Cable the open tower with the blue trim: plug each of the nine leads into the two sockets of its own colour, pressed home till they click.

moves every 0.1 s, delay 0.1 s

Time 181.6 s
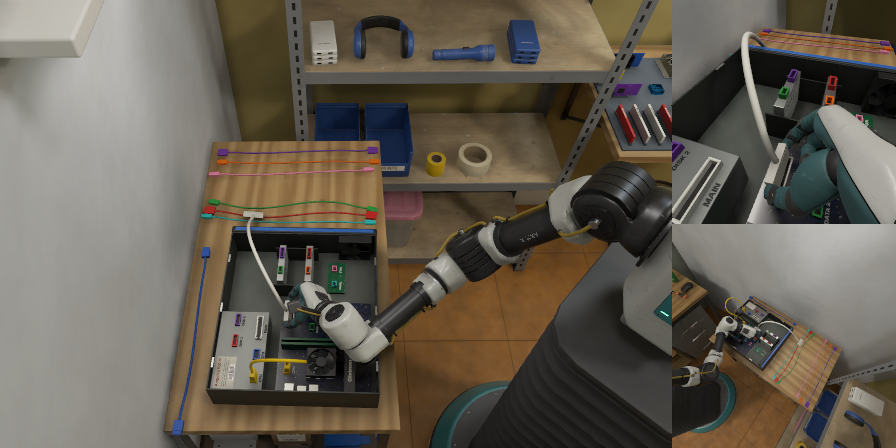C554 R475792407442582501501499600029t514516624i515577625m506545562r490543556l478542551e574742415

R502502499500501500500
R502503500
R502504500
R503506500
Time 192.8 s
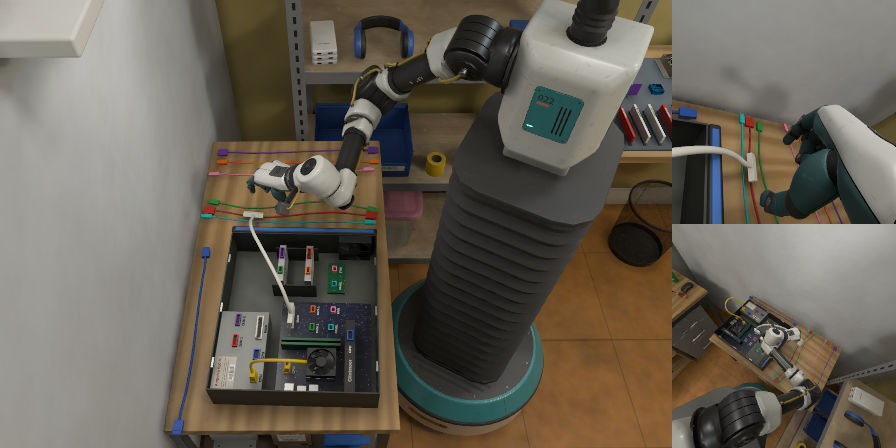C554 R457769472478596515417473549040t515509624i515584625m506544574r490540566l478539560e525729524

hold
hold
R496502502503496498500
R491505507505491496500
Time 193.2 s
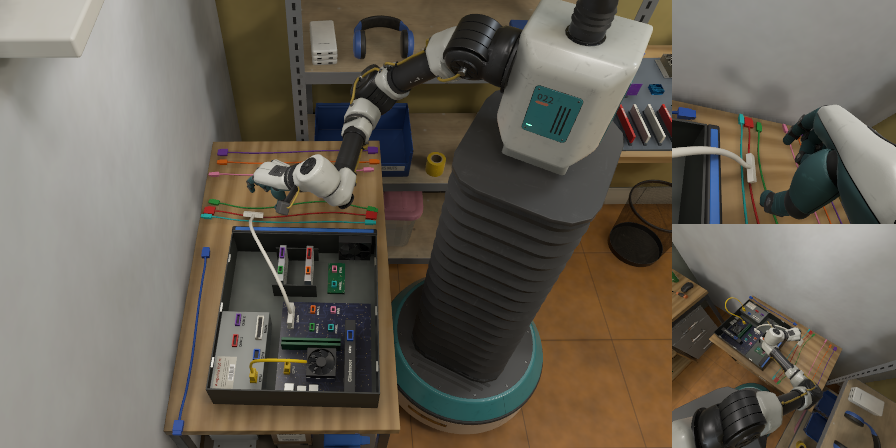C554 R457769472478596515417473549040t515509624i515584625m506544574r490540566l478539560e525729525

R487509511508485494500
R486511514510480492500
R486512514512478490500
R488510513512479489500
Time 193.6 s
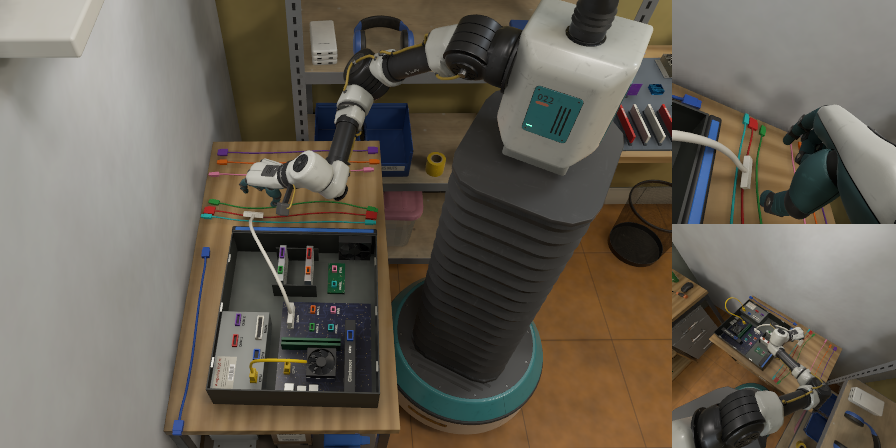C554 R452773477482596522407476529040t515509624i515584625m506544574r490540566l478539560e519720531

R491508510509483491500
R495505506506487493500
R498502502
R500500500501498499500
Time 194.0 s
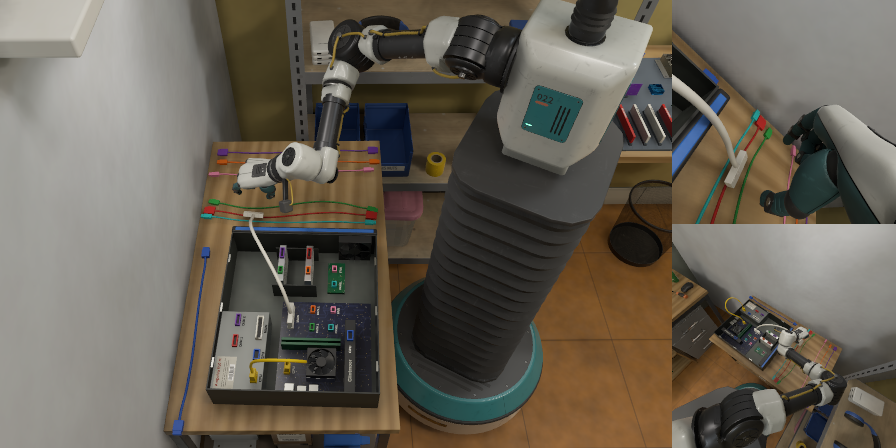C554 R448777482488594531401487502040t515509624i515584625m506544574r490540566l478539560e511704535

hold
hold
R496505500500500501500
R493514501500500502500
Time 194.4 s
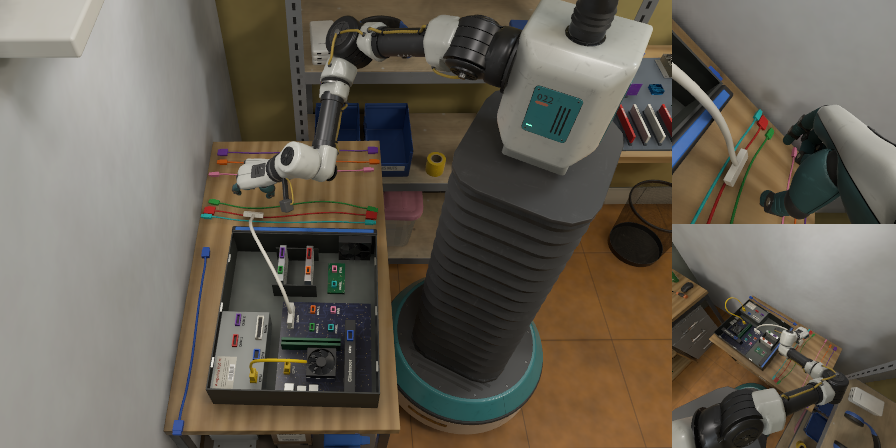C554 R448777482488594532401488500040t515509624i515584625m506544574r490540566l478539560e510703535

R496525498
R500530495500499501500
R502530494
R500526496
